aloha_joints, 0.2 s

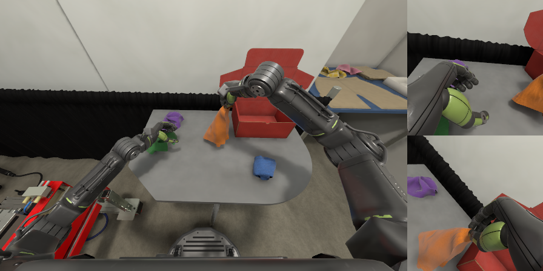R joints 71 34 -54 107 47 -80 40, 558 -90 1033, 20 7 -98, 92 34 21, 0, tips 16 45 122, 21 58 125, 4 56 124, -12 54 122, -28 55 109. L joints 19 40 -28 112 33 -41 67, 532 134 890, 29 -70 -66, -96 -22 -19, 54, tips 15 -12 124, 21 -81 125, 4 -81 126, -13 -82 122, -28 -84 110. Torso joints 393. Base. Head 0 48. Camera 102 0 1360, 67 0 -74, 0 -100 0
[0.330, 0.704, -0.492, 1.962, 0.574, -0.713, 1.166, 0.56, 0.015, -0.012, 0.124, 0.021, -0.081, 0.125, 0.004, -0.081, 0.126, -0.013, -0.082, 0.122, -0.028, -0.084, 0.110, 1.232, 0.594, -0.950, 1.868, 0.824, -1.400, 0.694, 0.00, 0.016, 0.045, 0.122, 0.021, 0.058, 0.125, 0.004, 0.056, 0.124, -0.012, 0.054, 0.122, -0.028, 0.055, 0.109, 0.393, 0.000, 0.000, 0.000, -0.001, 0.837]

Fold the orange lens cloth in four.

[0.330, 0.704, -0.493, 1.962, 0.574, -0.713, 1.166, 0.57, 0.015, -0.012, 0.124, 0.021, -0.081, 0.125, 0.004, -0.082, 0.126, -0.013, -0.082, 0.122, -0.028, -0.084, 0.110, 1.232, 0.594, -0.950, 1.868, 0.824, -1.400, 0.694, 0.00, 0.018, 0.059, 0.115, 0.020, 0.047, 0.121, 0.005, 0.052, 0.122, -0.012, 0.054, 0.122, -0.028, 0.055, 0.109, 0.393, 0.000, 0.000, 0.000, -0.001, 0.837]
